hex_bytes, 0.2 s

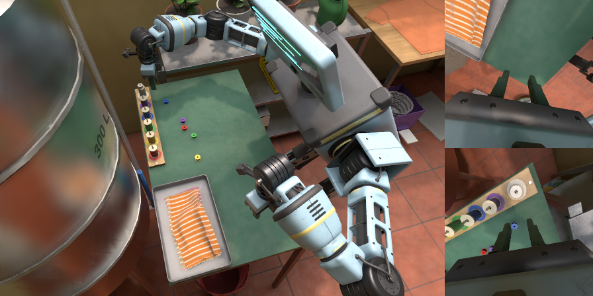R -275 891 930, 0 100 1, -2 -1 100, 33. L 118 819 351, 0 100 0, 80 0 60, 40. Base. Camera 983, 0 82 57, 100 0 0

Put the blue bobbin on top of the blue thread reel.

6D875F8C88097F87E3B20800800800800800800A23800800800
